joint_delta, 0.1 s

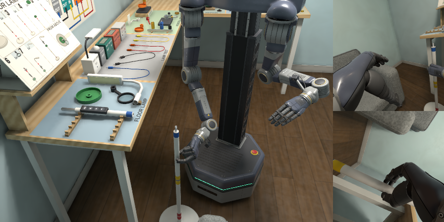R joints -35 13 -20 37 -96 -58 50, 492 -63 593, 67 -69 -27, 72 70 0, 20, tips 15 28 124, 23 63 125, 6 63 125, -10 37 59, -22 42 51. L joints 5 -22 61 111 92 -92 -56, 286 308 839, 40 -50 -77, -86 9 -50, 96, tips 15 12 123, 21 -106 124, 4 -106 125, -13 -107 122, -28 -104 102. Torso joints 521. Base. Camera 1308 442 1604, -66 -45 -60, -53 84 -5

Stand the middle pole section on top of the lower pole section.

R498504499490499498507502t500498500i500502500m500502500r500500500l500500500 B500500500
